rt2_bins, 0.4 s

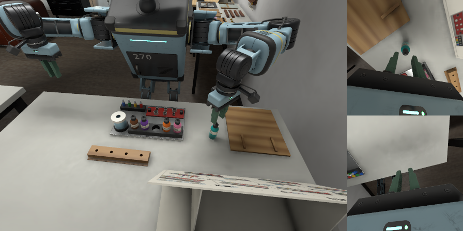R 373 -355 170, 1 0 -100, -5 -100 0, 19. L 493 312 114, 1 0 -100, 70 -71 0, 35. Base. Camera 925 183 543, -70 -5 -71, -10 100 2

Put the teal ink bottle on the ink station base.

0 128 128 128 128 128 128 212 129 128 105 128 128 128 173 128 128 128
